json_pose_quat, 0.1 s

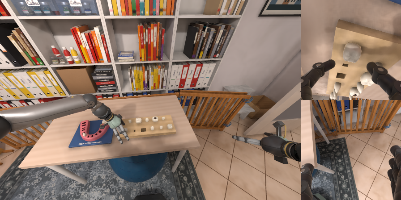R 356 -529 962, 67 -14 -73, -15 -99 5, 126, tips 0 -75 145, 23 74 147, 0 74 147, -23 74 147. L 557 149 823, 9 -38 -92, 97 24 -1, 54, tips 0 37 145, 23 -102 129, 0 -35 147, -23 -102 129. Base. Camera 137 -7 1440, 75 -5 -66, -7 -100 0
{"right": {"position": [0.356, -0.529, 0.962], "rotation": [0.051, 0.929, -0.061, 0.362], "gripper": 0.126, "thumb": [0.000, -0.075, 0.145], "index": [0.023, 0.074, 0.147], "middle": [0.000, 0.074, 0.147], "ring": [-0.023, 0.074, 0.147]}, "left": {"position": [0.557, 0.149, 0.823], "rotation": [0.155, 0.605, 0.771, -0.127], "gripper": 0.054, "thumb": [0.000, 0.037, 0.145], "index": [0.023, -0.102, 0.129], "middle": [0.000, -0.035, 0.147], "ring": [-0.023, -0.102, 0.129]}, "base": [0.000, 0.000, 0.000]}

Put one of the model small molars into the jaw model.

{"left": {"position": [0.557, 0.149, 0.804], "rotation": [0.156, 0.605, 0.771, -0.126], "gripper": 0.045, "thumb": [0.000, 0.032, 0.145], "middle": [0.000, -0.030, 0.147]}}
